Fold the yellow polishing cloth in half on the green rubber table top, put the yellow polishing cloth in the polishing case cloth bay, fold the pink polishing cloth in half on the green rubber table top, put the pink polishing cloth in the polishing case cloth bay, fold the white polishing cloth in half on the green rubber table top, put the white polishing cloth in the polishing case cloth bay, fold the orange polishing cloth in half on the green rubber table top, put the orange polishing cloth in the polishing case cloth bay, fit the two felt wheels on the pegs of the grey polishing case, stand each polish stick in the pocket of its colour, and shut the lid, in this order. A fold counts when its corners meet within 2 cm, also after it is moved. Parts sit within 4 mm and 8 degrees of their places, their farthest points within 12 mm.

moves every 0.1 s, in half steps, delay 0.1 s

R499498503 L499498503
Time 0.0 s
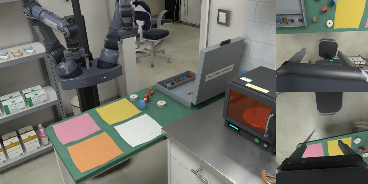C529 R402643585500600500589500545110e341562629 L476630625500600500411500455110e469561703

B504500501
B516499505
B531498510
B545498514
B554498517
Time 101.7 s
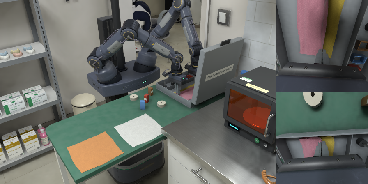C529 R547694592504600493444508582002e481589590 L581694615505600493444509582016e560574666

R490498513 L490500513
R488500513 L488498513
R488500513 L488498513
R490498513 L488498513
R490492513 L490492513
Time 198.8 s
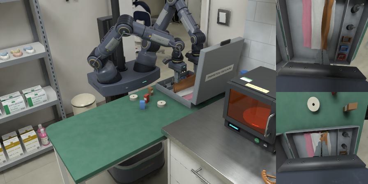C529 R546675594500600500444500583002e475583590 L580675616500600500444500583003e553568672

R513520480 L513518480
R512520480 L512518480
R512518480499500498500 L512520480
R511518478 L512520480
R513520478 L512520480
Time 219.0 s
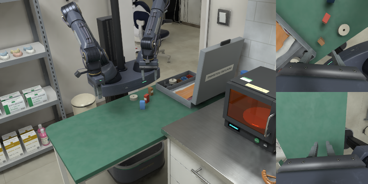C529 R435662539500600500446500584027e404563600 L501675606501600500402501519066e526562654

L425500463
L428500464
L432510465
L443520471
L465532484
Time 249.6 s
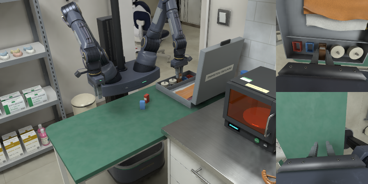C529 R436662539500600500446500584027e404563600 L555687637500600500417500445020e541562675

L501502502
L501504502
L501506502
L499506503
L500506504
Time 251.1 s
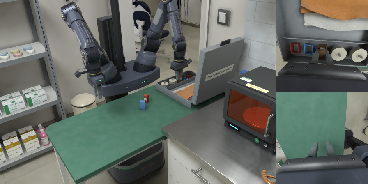C529 R436662539500600500446500584027e404563600 L555691637500600500416500445020e543563671

hold
L501500502
hold
hold
L501500502500500500510
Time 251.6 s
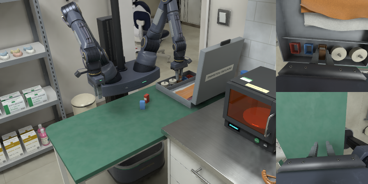C529 R436662539500600500446500584027e404563600 L555691637500600500416500445020e543563671

L499500503500498500508
hold
L498498501500500500500
hold
hold
L501500502
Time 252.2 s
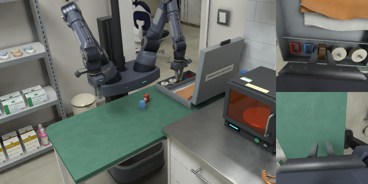C529 R436662539500600500446500584027e404563600 L555691637500600500417500445028e543563671

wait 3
L499492503
L499484503
L499472503
L498464501500500500511
L498452501
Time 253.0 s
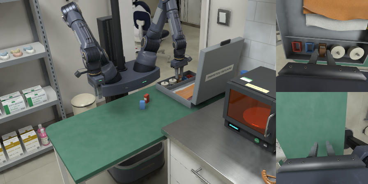C529 R436662539500600500446500584027e404563600 L555686637500600500417500445028e541562677

L495446498
L481450480500496500500
L465464460500492500500
L453482446500486500500
L446492440500480500500
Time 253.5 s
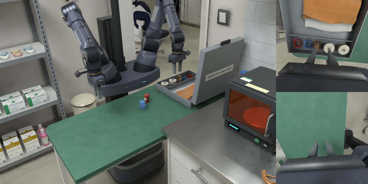C529 R436662539500600500446500584027e404563600 L548675629500600500420500440039e537560682

L443498439500478500500
L442500437498478501500
L443500439498478501500
L444500436498478501500
L444500436498480501500
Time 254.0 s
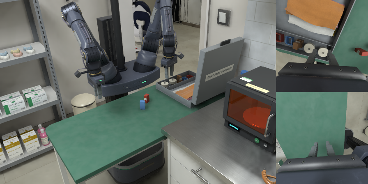C529 R436662539500600500446501584027e404563600 L533675611500600500434500425039e534561666

L445500438498480501500
L443498439500478500500
L446498440500478500500
L445498438498478501500
L442500437498478501500
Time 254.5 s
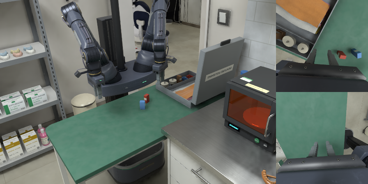C529 R435662539500600500446500584027e404563600 L518675594500600500451500413039e525563651

L443500439498480501500
L445500438498480501500
L445498438498478501500
L444498436498478501500
L446500440500478500500
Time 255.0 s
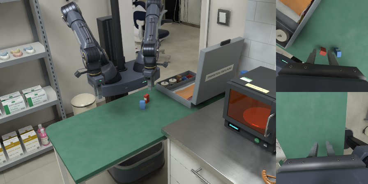C529 R435662539500600500446500584027e404563600 L503675577500600500469500405039e514568637

L449500443500480500500
L453504448498486501500
L464508458498492501500
L477518475498496501500
L489528489
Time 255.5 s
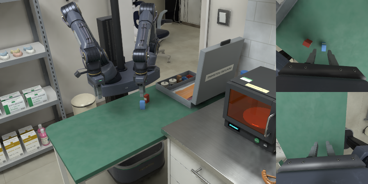C529 R435662539500600500446500584027e404563600 L492678564500600500481500402039e506575628

L497526499
L501518502
L501508502
hold
hold
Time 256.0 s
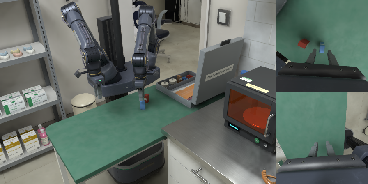C529 R435662539500600500446500584027e404563600 L492682563500600499481499402039e505577625

hold
hold
L501498504
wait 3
L501508504500498500497
L501518504
L501526504
L501526504501498502500
L501528504
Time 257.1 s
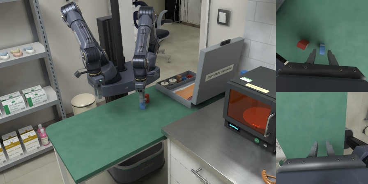C529 R435662539500600500446500584027e404563600 L492686563500600500482500402036e505579623

L501526504
L501524504
L501522504500498500500
L501512504
hold
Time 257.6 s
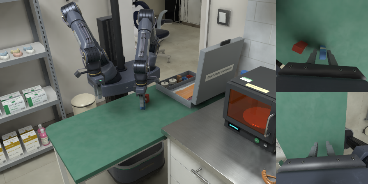C529 R435662539500600500446500584027e404563600 L492693564499600500483500401036e504581621

L501498502
hold
L501498502500500500492
hold
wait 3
L501498502500500500492
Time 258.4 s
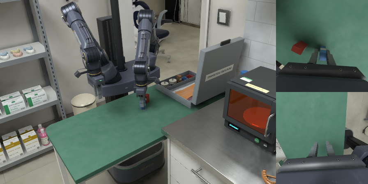C529 R435662539500600500446500584027e404563600 L492693564500600501483501401028e504582621

hold
L499500503500500500492
hold
hold
hold
hold
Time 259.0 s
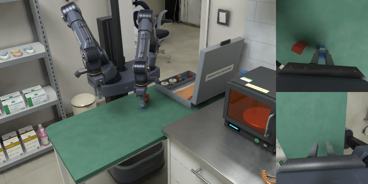C529 R435662539500600500446500584027e404563600 L492693564500600501483501401020e504582620

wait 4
L501498504498502501500
L501496502
L501492502
L501488502
L501486502
L501484502499500498500
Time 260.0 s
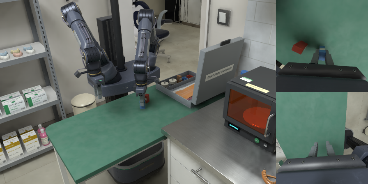C529 R435662539500600500446500584027e404563600 L492692564499600500482500402020e505581622

L501480504
L501480504
L501482502
L501484502
L501482502
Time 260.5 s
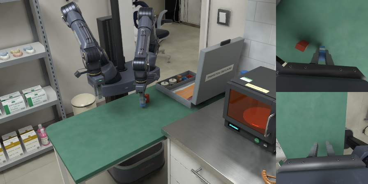C529 R435662539500600500446500584027e404563600 L492687564500600500482500402020e505579624

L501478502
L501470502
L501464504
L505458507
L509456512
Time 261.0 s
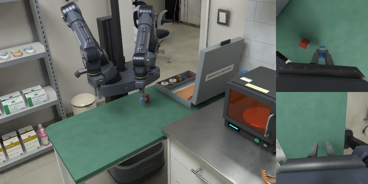C529 R435662539500600500446500584027e404563600 L492681564500600500482500402020e505576626

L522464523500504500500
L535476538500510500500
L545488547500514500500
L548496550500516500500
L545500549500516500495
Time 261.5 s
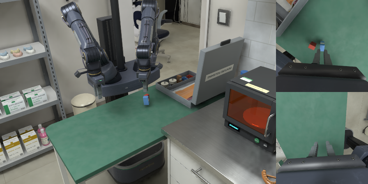C529 R435662539500600500446500584027e404563600 L501674572500600499475499403012e513569636

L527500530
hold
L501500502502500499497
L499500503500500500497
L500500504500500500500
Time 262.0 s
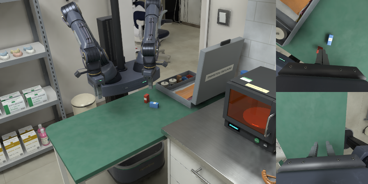C529 R435662539500600500446500584027e404563600 L505674577500600500469500405000e515568639

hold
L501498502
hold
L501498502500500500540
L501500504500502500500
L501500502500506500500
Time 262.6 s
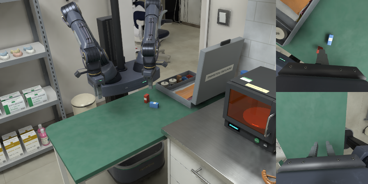C529 R435662539500600500446500584027e404563600 L505674577500600500469500405000e515568639

L501500502500510500500
L502500499500512500500
L502500499500518500500
L502500499500522500500
L504502499498526501500
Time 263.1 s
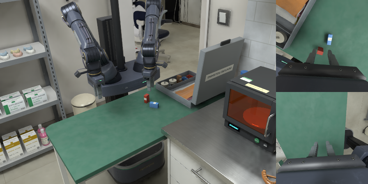C529 R435662539500600500446500584027e404563600 L505674576500600500458500409040e517568638

L503502497498530501500
L503502497500532500500
L503502497500534500500
L504502494500536500500
L504502494500536500500
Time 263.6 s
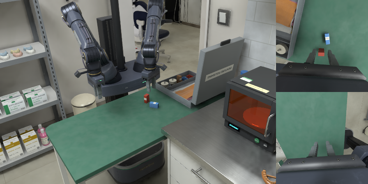C529 R435662539500600500446500584027e404563600 L506675575500600500433500426040e520570636

L503502497500536500500
L504502499500534500500
L503502497500534500500
L505502496500536500500
L505502496500536500500
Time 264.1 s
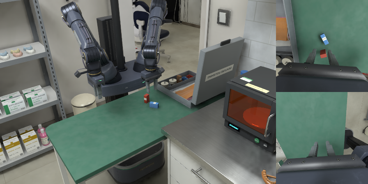C529 R435662539500600500446500584027e404563600 L507676573500600500413500451040e523571634

L505502496500534500500
L502502495500536500500
L503502497500536500500
L503502497498536501500
L505502496498536501500
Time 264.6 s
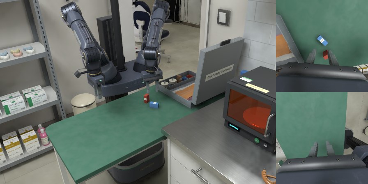C529 R435662539500600500446500584027e404563600 L508677571500600500401500483040e527573633

L503504497500534500500
L502504495500534500500
L502502495500536500500
L505502496500536500500
L503502497500534500500
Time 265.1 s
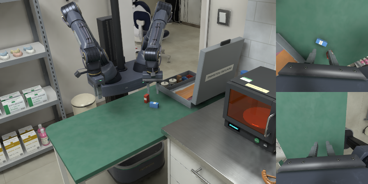C529 R435662539500600500446500584027e404563600 L509678569500600500401500516040e530576631

L505502496500534500500
L503502497500536500500
L506504498500536500500
L503504497496534501500
L502504495491534504500
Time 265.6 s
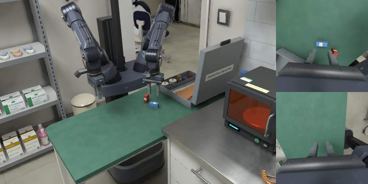C529 R435662539500600500446500584027e404563600 L510679568500600500412500547040e533578629

L502502495488536507500
L502502495488536509500
L500504496489536511500
L500504496489536511500
L500502496490534513500
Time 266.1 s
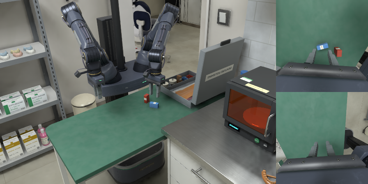C529 R435662539500600500446500584027e404563600 L510680566491599492432500574040e542580631

L500502496492534512500
L499504498492536512500
L499504498493536514500
L499504498493534516500
L500504500495536515500
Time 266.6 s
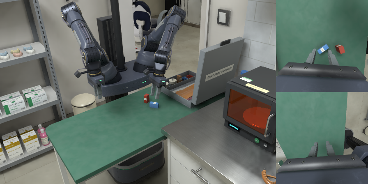C529 R435662539500600500446500584027e404563600 L510681564476597490460500591040e552586632

L501506502495536515500
L501504502495534515500
L499504503497536514500
L499504503499536513500
L500506504500536515500
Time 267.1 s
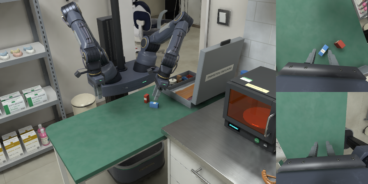C529 R436662539500600500446501584027e404563600 L510683564461592497492500600040e561596630

L502504506500534515500
L500502504500524511500
L499500503
hold
hold
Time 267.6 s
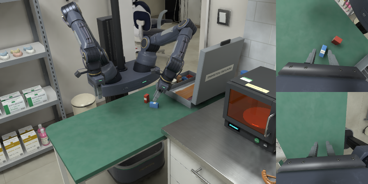C529 R436662539500600500446500584027e404563600 L510684564453588506513500599040e564603628

L501502504500512504500
L502502506502526510500
L502502506503528512500
L500502504502526510500
L500502506503520507500
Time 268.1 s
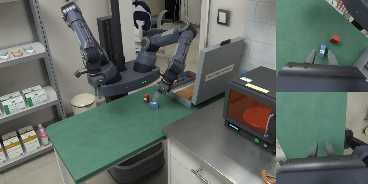C529 R436662539500600500446500584027e404563600 L510684565449585514527500596040e565607626

L501502504502516506500
L501500504502512506500
L501500504501508504500
hold
hold
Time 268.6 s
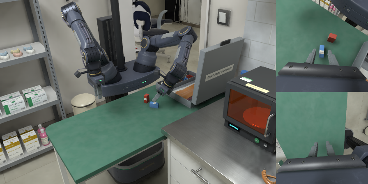C529 R436662539500600500446500584027e404563600 L510685565447582523540500592040e565613623

hold
L499500503500500500496
L499506503
L501510502
L501510502
L501510502
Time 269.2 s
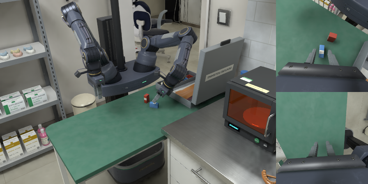C529 R436662539500600500446500584027e404563600 L510687565447582523540500592040e565614622

L499510503
L499510503
L501510502
L501510502
L501510502
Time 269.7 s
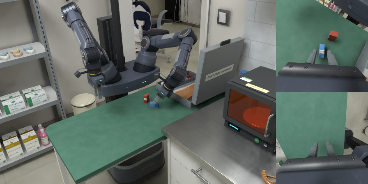C529 R436662539500600500446500584027e404563600 L510690565447582523540500592036e565615622

L499510503
L499510503
L501510504
L501510504
L499512503
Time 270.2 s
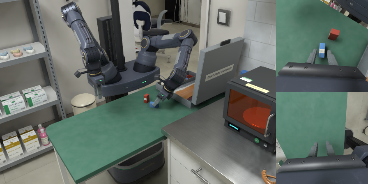C529 R436662539500600500446500584027e404563600 L510693565447582523540500592036e565617621

L499510503499502498500
L501510502
L501510502500500500500
L501508502
hold
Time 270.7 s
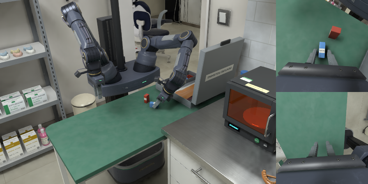C529 R435662539500600500446500584027e404563600 L510696565448582523541500591036e565618620

hold
hold
L499498503500500500464
hold
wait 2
L501500502
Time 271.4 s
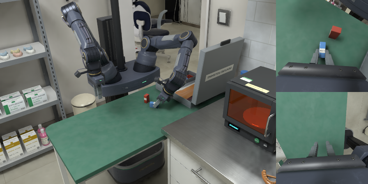C529 R436662539500600500446500584027e404563600 L510696565448582523541500591020e565618620

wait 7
L501496502
L501492502
L499490503
L499488503
L499488503
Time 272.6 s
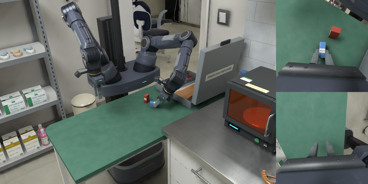C529 R436662539500600500446500584027e404563600 L510695565448582523540500591019e565618621

L501488502
L501490502
L499490503
hold
hold
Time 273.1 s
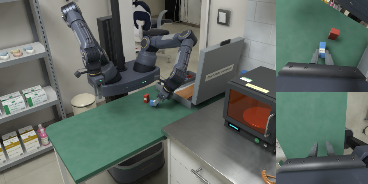C529 R436662539500600500446500584027e404563600 L510693565448582523541500591019e565616621

hold
L501498502
L501496502498500501500
L499492503
L499490503
L499488503
L497486503
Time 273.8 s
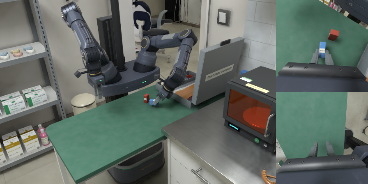C529 R436662539500600500446500584027e404563600 L510691565447582523541501591019e565615621

L497484503
L497482503
L497480503e501496504
L495476504499500498500e501494504
L497476503498498494500e498484505
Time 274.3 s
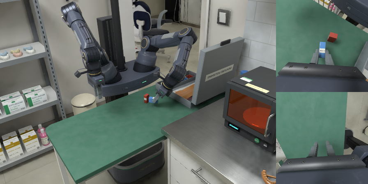C529 R435662539500600500446500584027e404563600 L509687566448582523541501591019e565613622

L497474503496496491500
L497472503496488489500
L497472503495478487500
L499474507495474487500
L502474510495474487500
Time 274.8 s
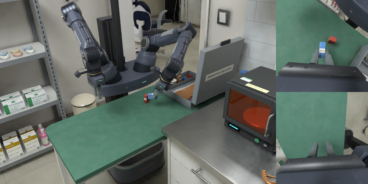C529 R435662539500600500446500584027e404563600 L508680566454588514529500596019e563602628

L508478514497474488500
L512482519499474487500
L515488522499472486500
L519492525499474486500
L519496525499474486500
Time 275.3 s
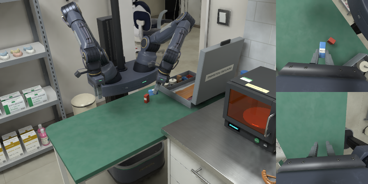C529 R436662539500600500446500584027e404563600 L510676570462592503507500600019e562592635

L519498525501474487500
L519498527501474487500
L519498527501474487500
L517498527503474486500
L517498527503474486500
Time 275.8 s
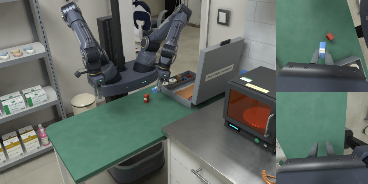C529 R436662539500600500446500584027e404563600 L516676577476597495481501598019e557581644

L519498527505474485500
L519498527505474485500
L520498529506472487500
L518498529506474487500
L518496529506474487500
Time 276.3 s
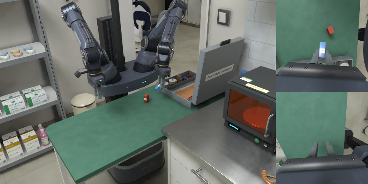C529 R436662539500600500446500584027e404563600 L520675583489599494459500591019e552575647

L517496527506474489500
L518498529508474488500
L520498529508474488500
L519496531508472488500
L517496532509474490500
